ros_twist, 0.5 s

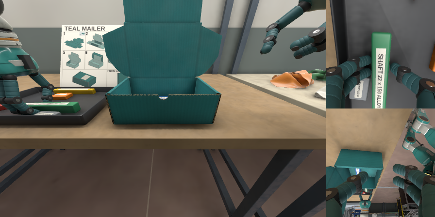R 443 -244 970, -13 56 -82, -98 -22 0, 40, tips 0 -29 146, 12 28 146, -12 28 147. L 466 353 822, 1 0 -100, 100 3 1, 30, tips 0 24 146, 12 -23 147, -12 -23 147. Base. Head 0 28. Camera 190 0 963, 88 0 -47, 0 -100 0

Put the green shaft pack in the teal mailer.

right_twist: {linear: {x: 0.000, y: 0.000, z: 0.000}, angular: {x: 0.00, y: 0.00, z: 0.00}}
right_gripper: {position: 0.040}
right_thumb: {thumb_x: 0.000, thumb_y: 0.000, thumb_z: 0.000}
right_index: {index_x: 0.000, index_y: 0.000, index_z: 0.000}
right_middle: {middle_x: 0.000, middle_y: 0.000, middle_z: 0.000}
left_twist: {linear: {x: 0.000, y: 0.000, z: 0.000}, angular: {x: 0.00, y: 0.00, z: 0.00}}
left_gripper: {position: 0.005}
left_thumb: {thumb_x: 0.000, thumb_y: -0.050, thumb_z: -0.028}
left_index: {index_x: 0.000, index_y: 0.036, index_z: -0.019}
left_middle: {middle_x: 0.000, middle_y: 0.035, middle_z: -0.017}
cmd_vel: {linear: {x: 0.000, y: 0.000}, angular: {z: 0.000}}
head: {pan: 0.00, tilt: 0.00}
